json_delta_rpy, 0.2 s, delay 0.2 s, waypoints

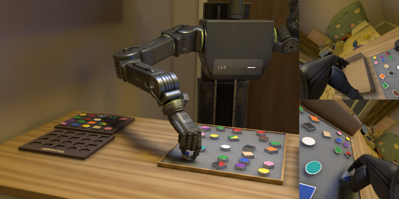R 624 -263 28, 0 -1 -100, 81 59 -1, 14, tips 13 20 104, 12 57 105, 6 37 56, -8 35 50, -18 34 45. L 510 55 373, 0 0 -100, -100 0 0, 81, tips 13 10 103, 18 -89 104, 3 -90 105, -11 -90 102, -24 -88 86. Base. Camera 1631 -426 415, -97 5 -23, 5 100 1

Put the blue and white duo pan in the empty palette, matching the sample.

{"right": {"position": {"x": -24.6, "y": -83.6, "z": 27.5}, "rotation": {"roll": 0.1, "pitch": 0.0, "yaw": -14.8}, "grip": 0.00, "thumb": {"thumb_x": 0.2, "thumb_y": 5.0, "thumb_z": -0.9}, "index": {"index_x": 0.8, "index_y": -4.3, "index_z": -1.0}, "middle": {"middle_x": 0.0, "middle_y": 0.0, "middle_z": -0.1}, "ring": {"ring_x": -0.1, "ring_y": -0.5, "ring_z": 0.3}, "little": {"little_x": 0.3, "little_y": 0.0, "little_z": 0.4}}, "left": {"position": {"x": -0.1, "y": -0.2, "z": 0.4}, "rotation": {"roll": 0.0, "pitch": -0.1, "yaw": 0.0}}, "base": {"forward": -0.2, "left": 0.3, "turn_left": 0.0}}
